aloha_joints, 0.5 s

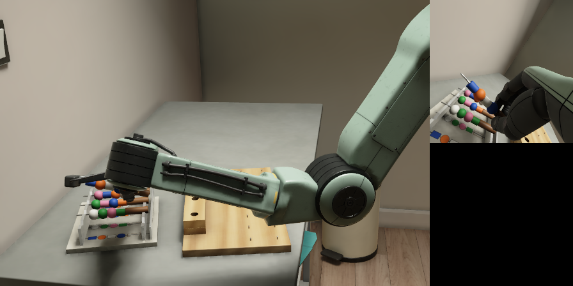R joints -3 28 83 -69 -101 77, 656 -189 111, 5 -49 -87, -8 -87 48, 9, tips 20 41 148, 31 69 149, 8 70 149, -14 51 67. Torso joints 590. Camera 587 813 567, -10 -93 -35, -99 12 -5
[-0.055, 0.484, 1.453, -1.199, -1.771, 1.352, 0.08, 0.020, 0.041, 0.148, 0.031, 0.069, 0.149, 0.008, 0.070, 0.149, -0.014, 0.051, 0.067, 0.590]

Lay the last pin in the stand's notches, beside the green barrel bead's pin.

[-0.090, 0.626, 1.026, -1.276, -1.851, 1.508, 0.00, 0.020, 0.051, 0.145, 0.030, 0.064, 0.147, 0.007, 0.065, 0.147, -0.014, 0.051, 0.068, 0.590]
